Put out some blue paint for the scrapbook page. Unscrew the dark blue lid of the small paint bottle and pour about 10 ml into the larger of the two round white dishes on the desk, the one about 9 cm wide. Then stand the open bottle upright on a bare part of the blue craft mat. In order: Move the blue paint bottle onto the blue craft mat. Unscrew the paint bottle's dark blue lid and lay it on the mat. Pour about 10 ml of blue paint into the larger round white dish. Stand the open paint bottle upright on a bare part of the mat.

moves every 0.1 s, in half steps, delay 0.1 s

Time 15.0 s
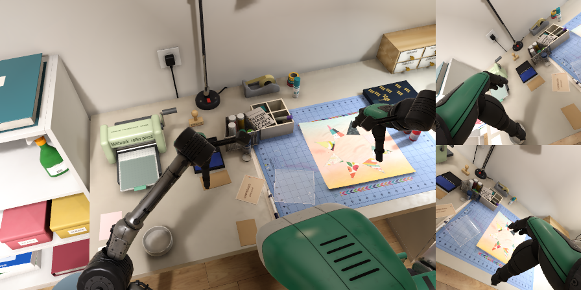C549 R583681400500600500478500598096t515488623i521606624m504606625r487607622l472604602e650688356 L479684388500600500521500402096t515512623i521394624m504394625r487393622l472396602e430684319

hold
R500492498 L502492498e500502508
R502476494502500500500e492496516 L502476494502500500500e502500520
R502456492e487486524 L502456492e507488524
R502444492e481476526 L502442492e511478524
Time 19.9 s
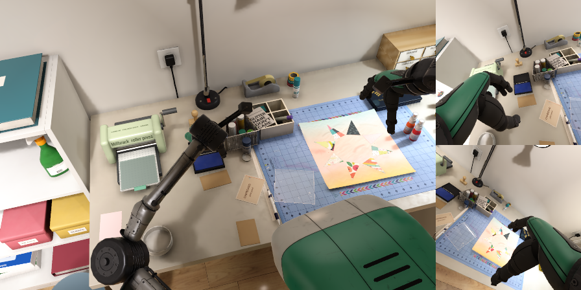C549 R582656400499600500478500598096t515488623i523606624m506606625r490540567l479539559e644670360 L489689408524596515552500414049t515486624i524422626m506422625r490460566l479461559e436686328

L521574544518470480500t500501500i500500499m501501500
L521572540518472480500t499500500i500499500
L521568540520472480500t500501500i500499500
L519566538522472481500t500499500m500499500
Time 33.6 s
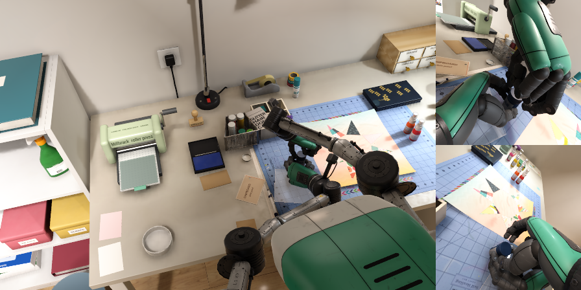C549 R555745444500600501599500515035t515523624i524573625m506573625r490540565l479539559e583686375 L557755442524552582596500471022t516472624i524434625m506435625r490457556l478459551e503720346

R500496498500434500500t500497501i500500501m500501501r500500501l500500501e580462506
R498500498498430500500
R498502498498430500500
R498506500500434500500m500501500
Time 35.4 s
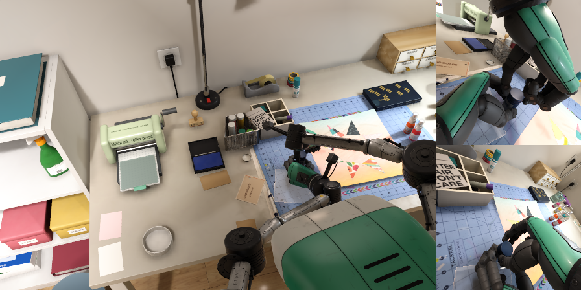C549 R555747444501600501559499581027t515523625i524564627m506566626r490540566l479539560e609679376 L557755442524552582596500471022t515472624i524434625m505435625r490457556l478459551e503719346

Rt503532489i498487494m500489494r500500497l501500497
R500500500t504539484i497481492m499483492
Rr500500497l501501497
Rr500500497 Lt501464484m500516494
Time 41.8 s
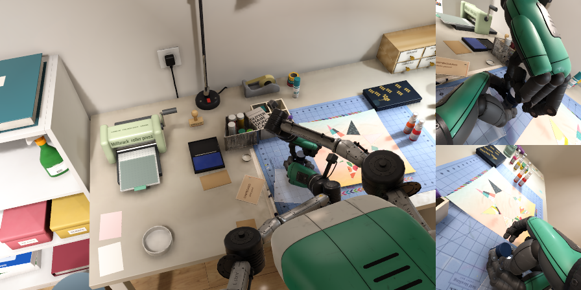C549 R555746444501600501599499514037t513521624i524574626m507574626r490540566l479539559e587687376 L557755442524552582596500471022t515471624i524434625m506434625r490457556l478459551e503720346

Rt504499501
Rt504498501
Rt505498501
Rt504499501i500497500m500497500
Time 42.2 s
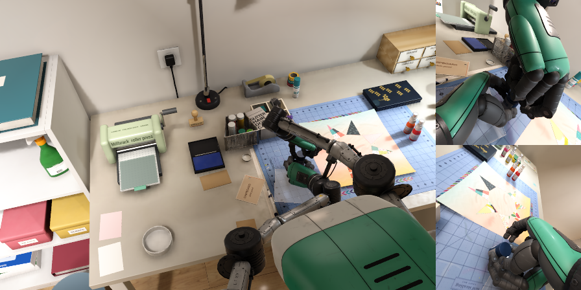C549 R555746444500600500600500507037t513521624i524574626m507574626r490540566l479539559e582689375 L557755442524552582596500471022t515471624i524434625m506434625r490457556l478459551e503719346

R498504500t503499500i500494500m500494500
Rt502499500i500494500
R496506500t502499500i500494500m500494500
R496506500i500494500m500494500
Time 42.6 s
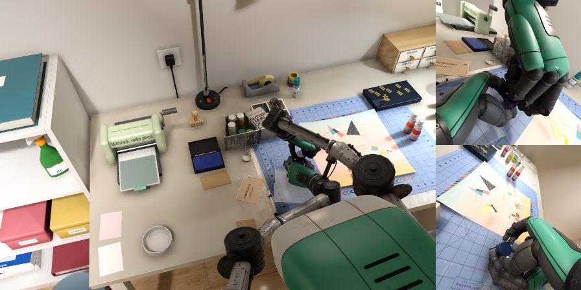C549 R555746444500600500600499507031t513522624i524568626m507568626r490540566l479539559e581689375 L557755442524552582596500471022t515471624i524434625m506434625r490457556l478459551e503720346

R496506500i500494500m500494500
Rt502499500i500498499m500499499
Rt503505500i499497499m499498499r500500499
Rt503511498i499495498m499496498r500500497l500500498
Rt504514497i498492497m499493497l501500497
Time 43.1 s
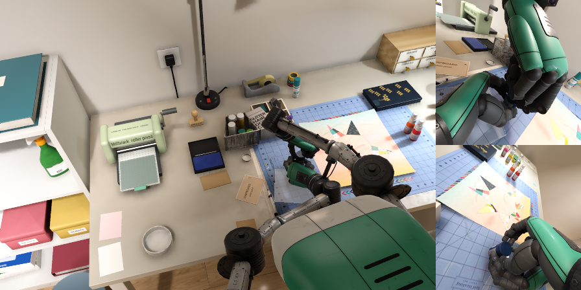C549 R555746444501600501600499507027t512523624i524564626m507565626r490540566l479539559e581689375 L557755442524552582596500471022t515471624i524434625m506434625r490457556l478459551e503720346

Rm500493497r500500497
Ri499490498m500492498r500500497l501501498
R500504500500490500500r500500497l500500498
R500504502500470500500r500500497l500500498
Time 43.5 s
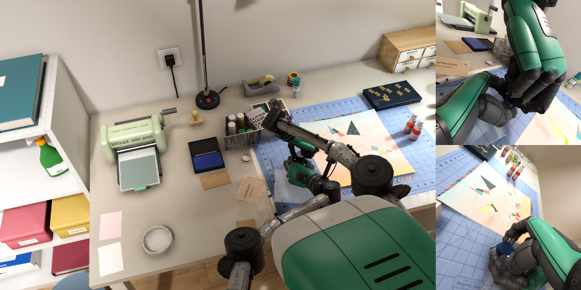C549 R555746444501600500600499507024t513525623i524565625m506564625r490540562l479540556e581689375 L557755442524552582596500471022t515471624i524434625m506434625r490457556l478459551e503720346

R500504502498444500500
R500504502498420502500t502513497r500501497l500501498e596466512 Lt501466485i497520492
R500502502498406502500
R500502500498398502500
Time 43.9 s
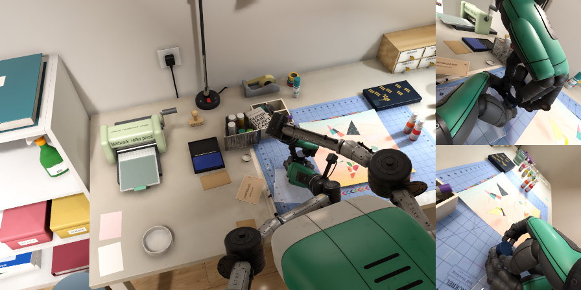C549 R555746444501600501592499538024t514524624i525564626m506563625r490540559l479540554e593685377 L556755442524552582596500471022t515471624i524434625m506434625r490457556l478459551e503719346

R498502500498398500500t501514497i498492497m500494497r499501498l500501498
R498502500498398500500e596484486
R498502500498398500500
R500502498498398500500t501514497m500495498r500502499
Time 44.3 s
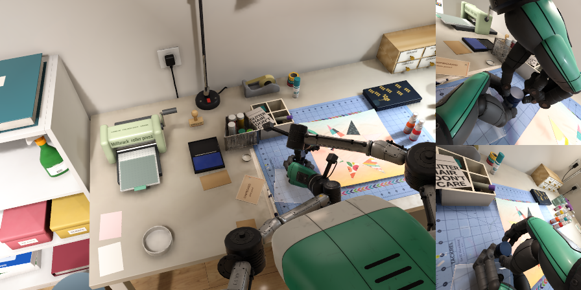C549 R555746444501600500547499588024t514524624i524563625m506563625r490542556l478541551e613680376 L556755442524552582596501472022t515471624i524434625m506434625r490457556l478459551e503719346

R500502498498398502500e577504476
R500504500498398502500
R500504500498400502500
R500504500498408500500t500515497
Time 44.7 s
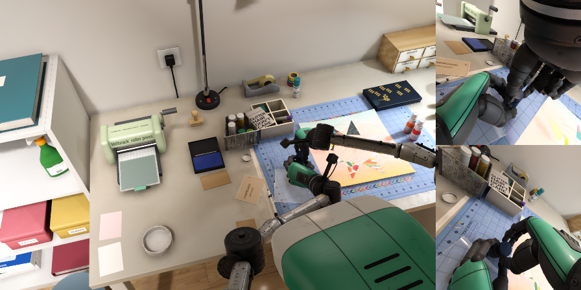C549 R555746444501600500480500598024t514524624i524564625m506562625r490543556l478542551e628681371 L557755442524552582596501472022t515471624i524435625m506434625r490457556l478459551e503720346

R502504498500412500500e518520494
R502504498498414502500
R502504500498416502500
R502504500498412500500
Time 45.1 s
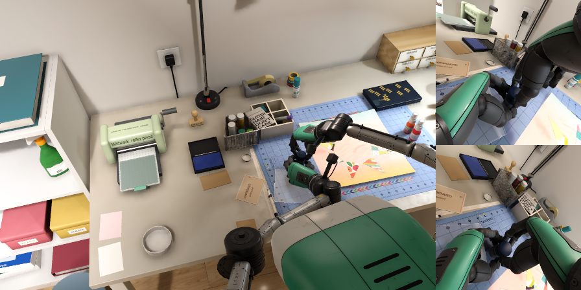C549 R554746444501600501427500568024t513524624i524564625m506563625r490543556l478542551e632685370 L557755442524552582596501471022t515471624i524435625m506434625r490457556l478459551e503720346

R502504500498404500500
R500504498498410502500t499514497
R500502498498426502500
R502500498498452502500
